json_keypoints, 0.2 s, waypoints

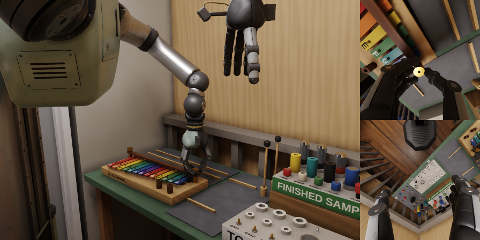R 410 -33 466, 0 0 -100, 0 100 0, 126, tips 0 -75 145, 23 74 147, 0 74 147, -23 74 147. L 341 390 85, 0 0 -100, 100 9 0, 18, tips 0 17 144, 23 -10 144, 0 -19 147, -23 -10 144. Base. Camera 252 -705 531, 3 97 -24, 100 -4 -3
{"right": {"points": [410.8, -32.7, 585.9, 410.4, -105.8, 466.0, 410.5, 40.3, 465.8], "thumb": [0.0, -75.3, 145.1], "index": [23.0, 73.6, 146.7], "middle": [0.0, 73.6, 146.7], "ring": [-23.0, 73.6, 146.7]}, "left": {"points": [340.7, 390.0, 205.0, 360.0, 391.8, 85.0, 322.0, 388.5, 85.0], "thumb": [0.0, 16.9, 144.4], "index": [23.0, -9.6, 144.3], "middle": [0.0, -19.0, 147.2], "ring": [-23.0, -9.7, 144.3]}, "base": [0.0, 0.0, 0.000]}

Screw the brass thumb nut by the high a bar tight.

{"right": {"points": [410.1, -32.7, 586.1, 409.8, -105.7, 466.1, 409.9, 40.4, 466.1]}, "left": {"points": [339.0, 389.8, 206.0, 350.7, 386.0, 86.0, 329.3, 394.5, 85.9], "thumb": [0.0, 6.6, 140.2], "index": [23.0, -9.2, 144.5], "middle": [0.0, -6.0, 143.2], "ring": [-23.0, -9.1, 144.4]}, "base": [-0.1, 0.1, 0.000]}
